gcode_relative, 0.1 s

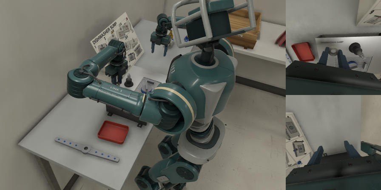R 398 -357 131, 0 0 -100, -98 -17 0, 68. L 411 44 152, 0 1 -100, -9 -100 -1, 29. Base. Camera -138 725 913, 36 -62 -69, -84 -55 6

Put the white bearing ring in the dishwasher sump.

T2 G91 G1 X-1.3 Y-23.8 Z8.6 A0.0 B0.0 C0.0 S0.4
